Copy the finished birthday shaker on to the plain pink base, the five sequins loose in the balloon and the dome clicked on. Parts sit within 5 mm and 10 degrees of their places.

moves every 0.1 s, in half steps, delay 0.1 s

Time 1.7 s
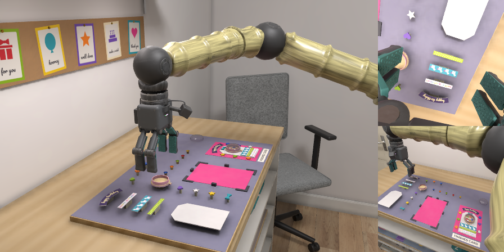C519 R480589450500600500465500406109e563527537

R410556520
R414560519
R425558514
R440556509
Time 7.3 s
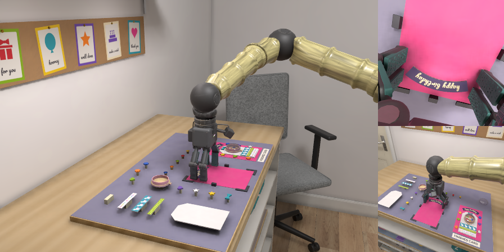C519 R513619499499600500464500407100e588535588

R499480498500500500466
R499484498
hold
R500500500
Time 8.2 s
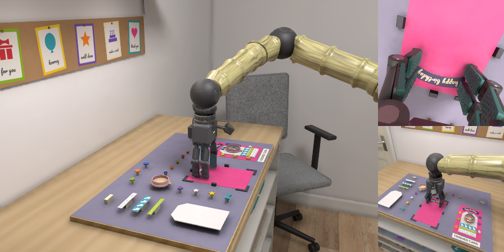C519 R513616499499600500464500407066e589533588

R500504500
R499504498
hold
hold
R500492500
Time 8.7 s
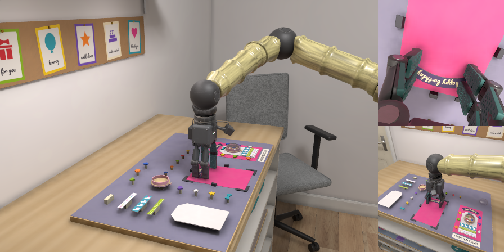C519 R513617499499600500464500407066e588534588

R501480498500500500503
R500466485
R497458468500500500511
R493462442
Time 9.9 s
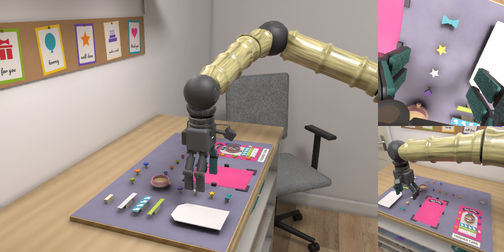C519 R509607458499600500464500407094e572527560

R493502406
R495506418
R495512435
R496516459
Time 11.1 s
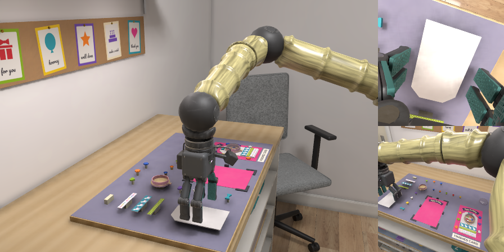C519 R507612434499600500464500407094e563530538

R500518500
R500512500
hold
hold
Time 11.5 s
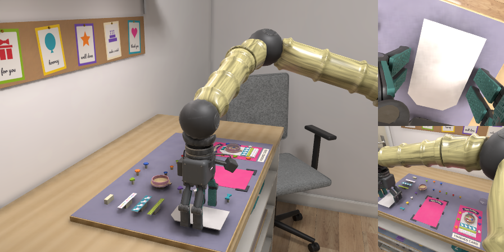C519 R507616434499600500464500407094e562532538

R500500500500500500484
hold
hold
hold
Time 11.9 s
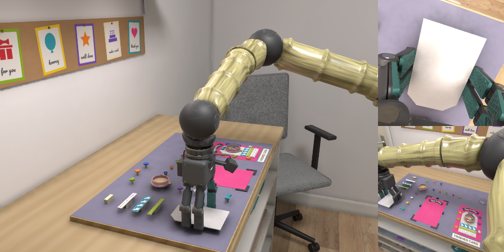C519 R507616434499600500464499407080e562532538

hold
R500500500500500500497
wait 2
R500490500
R501480504
R507466517
R514460533
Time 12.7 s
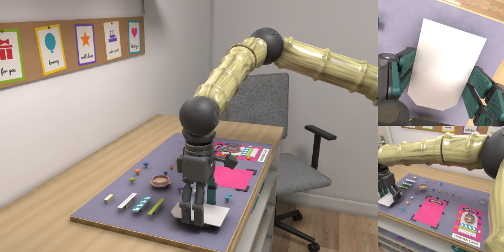C519 R507613435499600500464500407080e562531538

R523466562
R530478587
R536490600
R536498602
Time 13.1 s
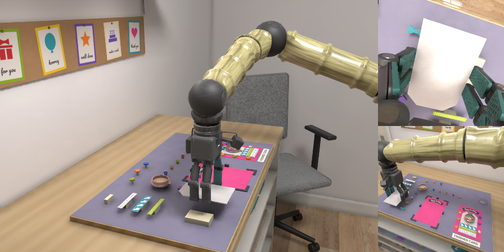C519 R513607450499600500464499407080e568527551

R536500600
R536500602
R538502601
R538508599
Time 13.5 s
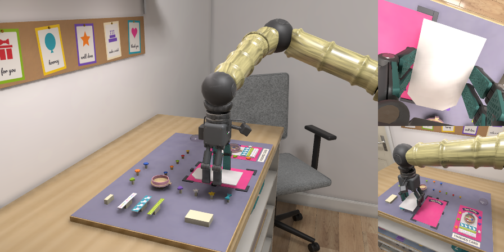C519 R521607472498600499464499407080e579525571

R534520592
R530532579
R520542553
R509544524
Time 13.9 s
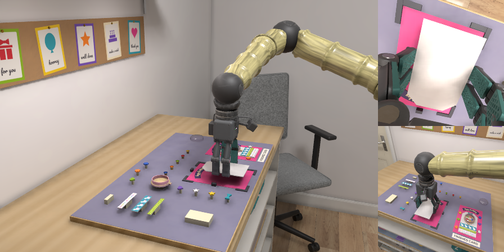C519 R528612491499600499464499407080e591528588

R502532506
R500518500
R500506500
hold
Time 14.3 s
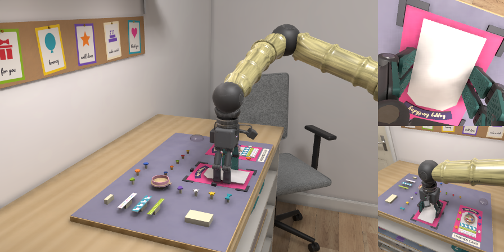C519 R529618492499600500464499407080e592531591

hold
hold
hold
R500500500500500500505
hold
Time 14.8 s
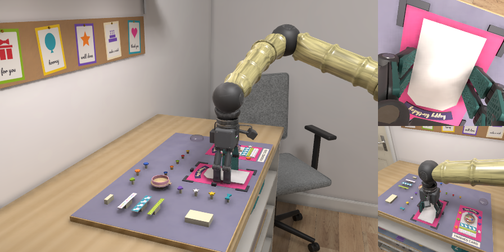C519 R529618493499600500464499407080e592531590

hold
hold
R500498500
R500492500
R499486498500500500473
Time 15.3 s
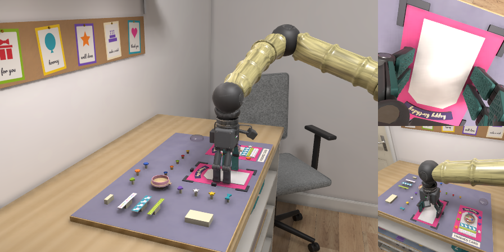C519 R528618493499600500464499407085e592531591

hold
R502496499
hold
hold
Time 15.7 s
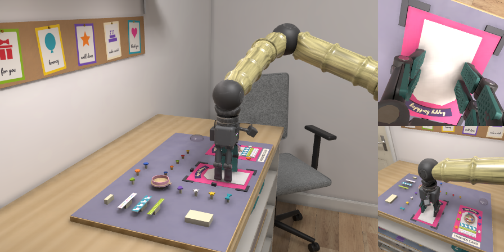C519 R529616493499600500464499407058e592530591

R499502498
hold
R500504500
R500504500
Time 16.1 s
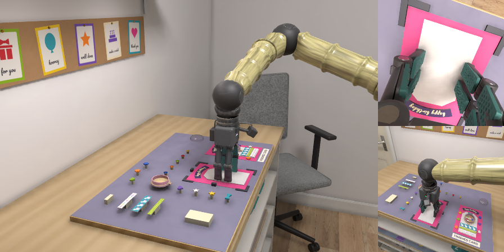C519 R528617492499600500464499407058e592530590

hold
hold
R500494500
R500486500500502500496
R496472495500508500497
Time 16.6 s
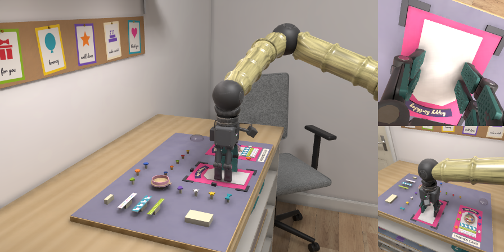C519 R528616493499600500464500407058e592530590

R489462484500518500486
R476464468500542500500
R465472452500564500477
R456482444502576499500
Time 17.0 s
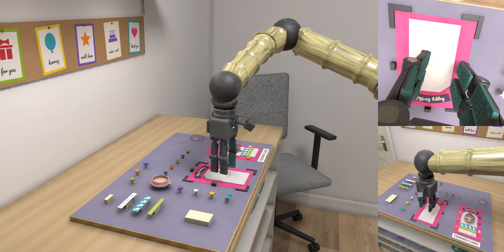C519 R525609488499600500443499418040e591526587

R455490440502580499496
R455496440500582500500
R455498440499582502500
R458500442501582502500
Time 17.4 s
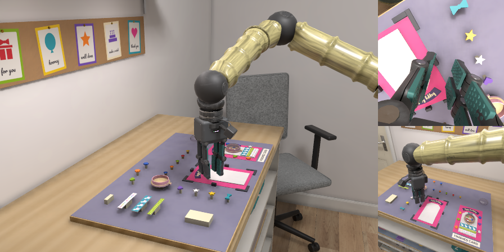C519 R515607475500600500406500465028e582519572

R458500442501580502500
R462502449501570502500
R469506459500558500500
R479508473498540501500
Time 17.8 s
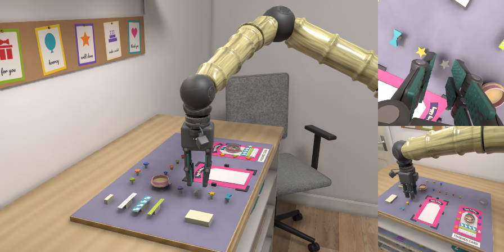C519 R506607463500600501402499520028e576515556

R487510485499524502500
R496506493
R499502498500504500500
hold
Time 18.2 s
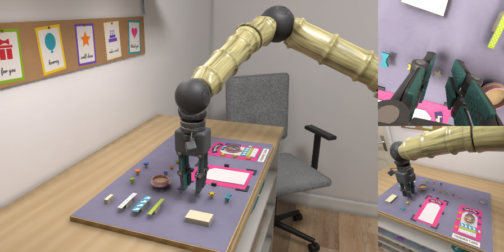C519 R504609460499600500406499535028e573515551

hold
R502510499
R501520498
R499522498500498500500
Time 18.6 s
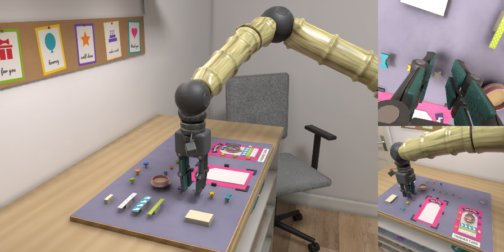C519 R504610460500600500407499536028e573515551

R499516498
R502508499
hold
R500500500
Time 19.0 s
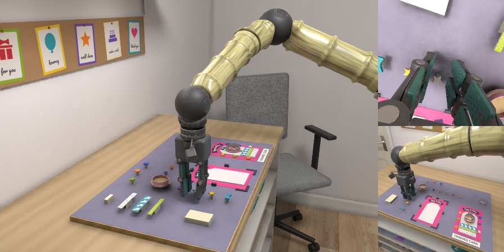C519 R504613460500600500406499535028e572517550

R499500498498500501487
hold
R500500500
hold
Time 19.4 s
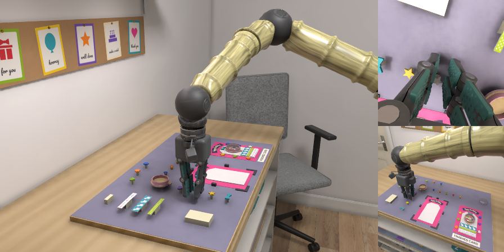C519 R504613460499600499406499535017e572517551

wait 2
R500492500
R503480503
R515470514
R528468531
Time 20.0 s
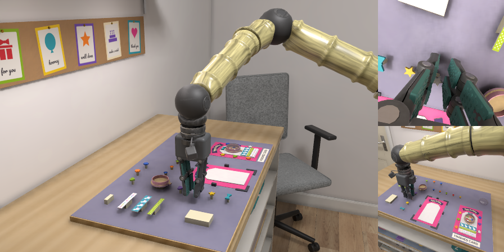C519 R504612460499600500406500535017e573516551

R545476553
R560488570
R569494578
R571498579
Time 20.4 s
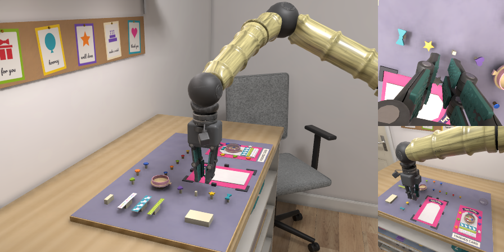C519 R513607471499600499406499535017e581511563

R571502579
R569504580
R564512575
R557522565
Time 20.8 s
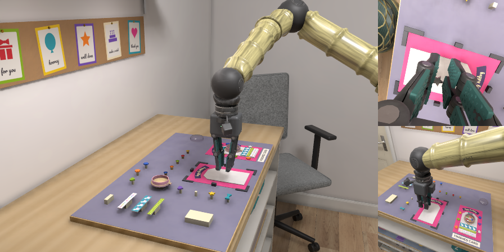C519 R529607488498600499406499535017e595509580

R540534542
R521540521
R506532507
R501518502502500499500
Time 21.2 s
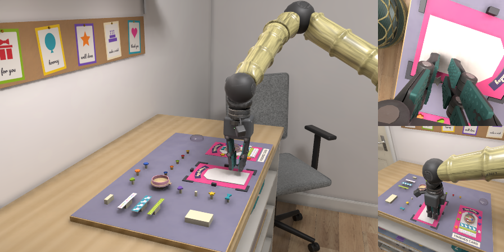C519 R538614498499600499406499535017e602511589

hold
hold
hold
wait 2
R502500499
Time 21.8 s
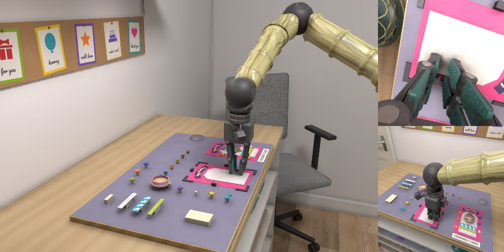C519 R538616498499600500406499535017e601512589

R502502499500500500505
hold
hold
hold
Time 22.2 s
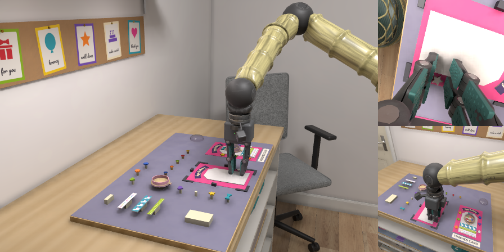C519 R538616498499600500406499535022e601512589

R501498498
R501496498
R498494501
R483496507
R470498511
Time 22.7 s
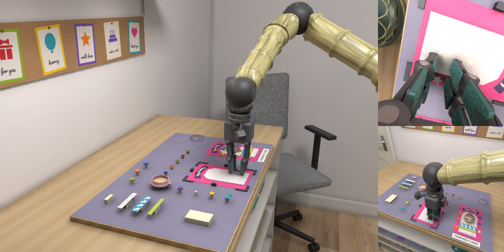C519 R538615498499600500406499535022e601512589

R477502507
R492504502
R500504500
R502504499
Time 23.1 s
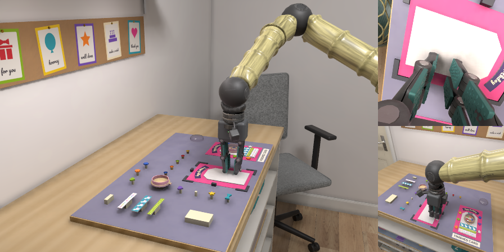C519 R534616500499600500406499535022e600513589

hold
hold
hold
R500492500
R499482498
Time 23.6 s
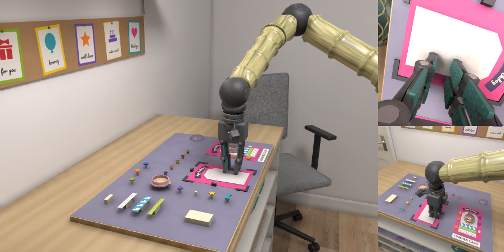C519 R534616500499600500406499535022e600513589

R490468488
R477460478500500500503
R455466461
R438478445
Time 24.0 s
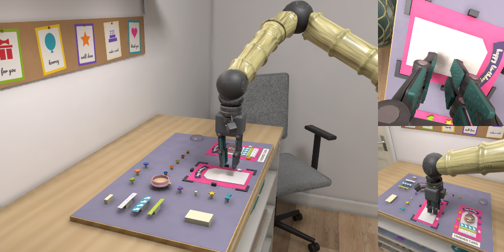C519 R530609497499600500406499535025e600510587

R431490437
R429496436
R429498437
R431500437
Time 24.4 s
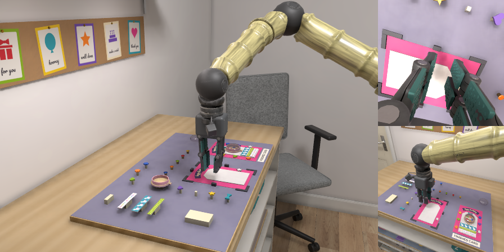C519 R515607483500600500406500535025e588511574

R431502437
R432502439
R440502445
R451506454
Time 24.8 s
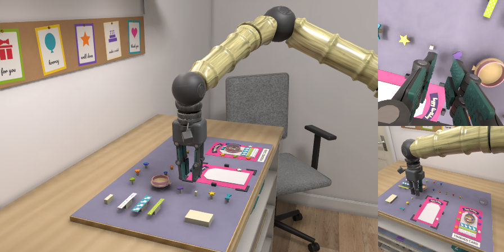C519 R500607470500600500406500535025e577515559

R466510470
R480512483
R491508492
hold
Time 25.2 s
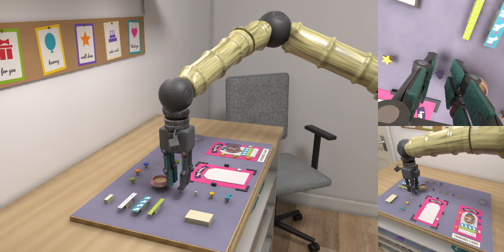C519 R494609464500600500406500535025e571519550

hold
hold
R500510500
R500520500500502500500
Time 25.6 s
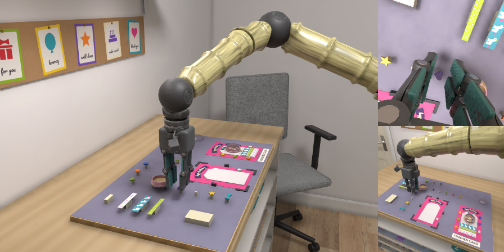C519 R493609464499600500406499535025e571519550

R500522500
R500516500
R502510499
hold
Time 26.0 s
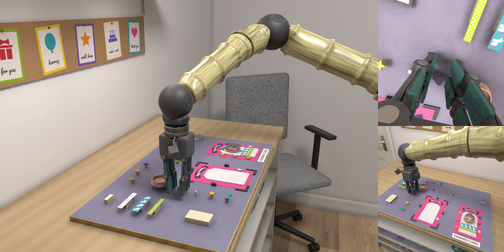C519 R493613464499600500407499536025e570521550

hold
R500500500500500500488
hold
hold
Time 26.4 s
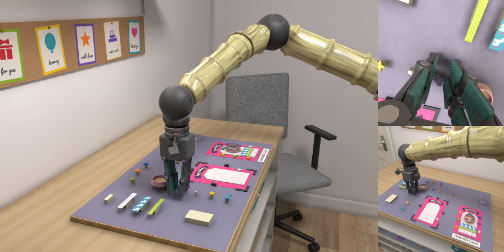C519 R493614464499600500407499536015e570521550

hold
hold
R500500500500500500497
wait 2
R500490500
R502480501
R514470513
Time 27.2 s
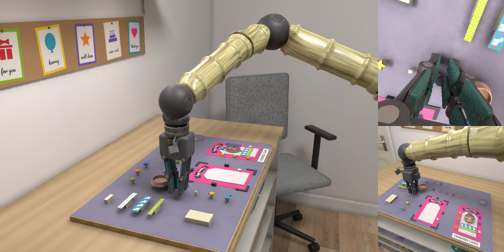C519 R493612464499600500407499536015e570521550

R528468531
R547474555
R565486571
R571494577
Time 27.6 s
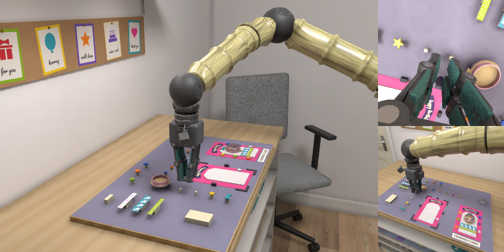C519 R501607473499600500407499536015e576516558

R571498579
R571502579
R571504579
R568514574
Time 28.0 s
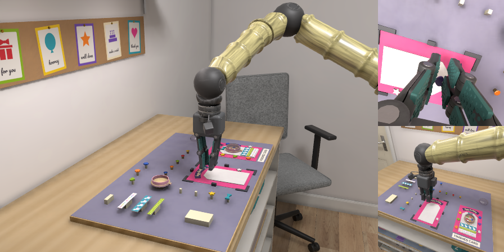C519 R517607490499600500407499536015e589512575

R560522563
R542534542
R521540521
R506534507
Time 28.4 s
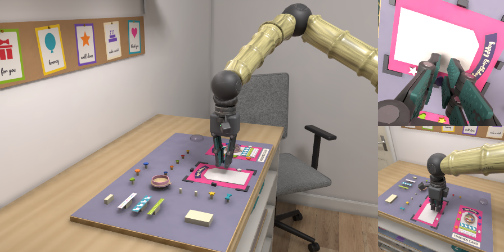C519 R528612501499600500407499536015e599513588

R501518502
hold
R500500500
hold
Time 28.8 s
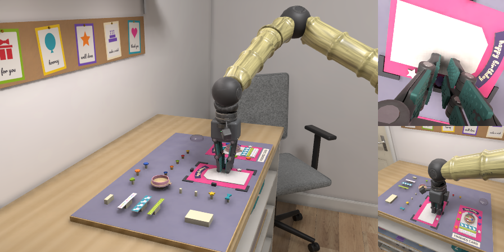C519 R529616502499600500407499536015e599515589

hold
R500500500500498500505
hold
hold
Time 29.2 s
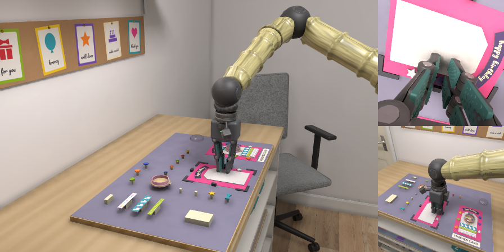C519 R528616502499600500406499535020e599515589

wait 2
R502498499
R498496501
R485496505500502500500
R471498509
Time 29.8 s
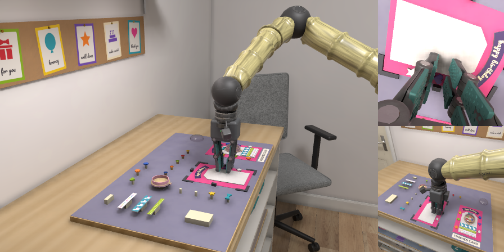C519 R528616502499600500406499535020e599515589

R479502506
R492504502
R500504500
R502504499
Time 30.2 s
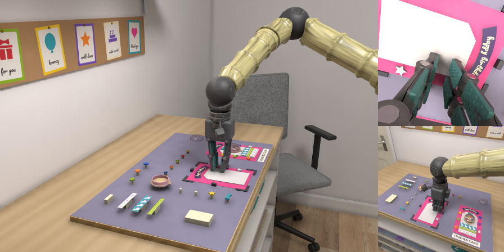C519 R524616503499600500407500536020e598516588

hold
hold
R500492500
R496480499
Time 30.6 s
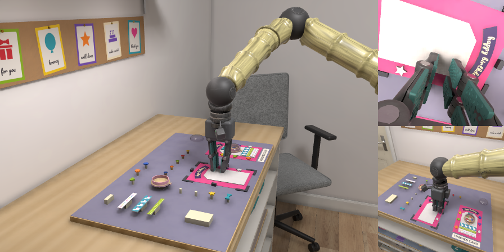C519 R524616503499600500407500536020e598516588

R480466497
R463460496500500500504
R433466493502502499500
R407478490500504500503
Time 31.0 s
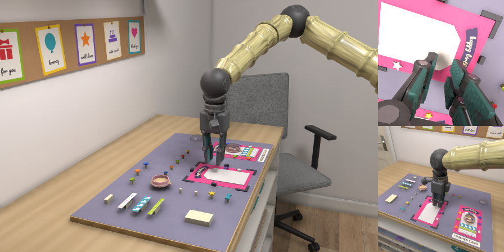C519 R519609503499600500407499536024e597514587

R395492489500504500500
R393500492
R395500491501502502500
R395500489501504502500
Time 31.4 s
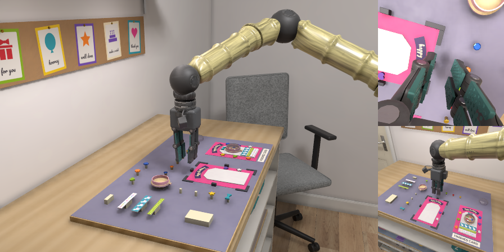C519 R496607501500600500408500538026e587518577

R395500489501504502500
R397502489501504502500
R410504491
R425506493501502504500
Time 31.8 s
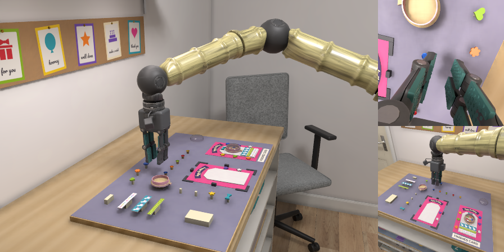C519 R476607500501600500409501541026e575525563

R448510494
R468512497
R485510500
hold
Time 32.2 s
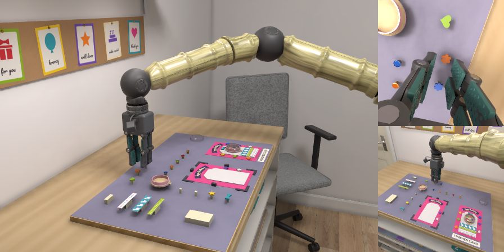C519 R463609499500600500409500542026e568531555

hold
hold
R498510501
R499520502
